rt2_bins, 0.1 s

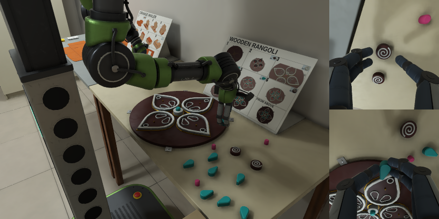R 391 -226 83, 0 -2 -100, -88 -48 1, 15, tips 0 -16 145, 12 15 147, -12 17 147. L 423 464 46, 0 0 -100, 36 -93 0, 42, tips 0 30 145, 12 -29 147, -12 -29 147. Base. Camera -180 -726 598, 45 72 -53, 83 -56 -5

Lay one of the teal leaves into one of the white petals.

0 125 149 127 128 128 140 254 128 128 128 128 128 128 128 128 128 128 128 128 128 128 128 170 128 128 128 128 128 128 128 128 128 128 128 128
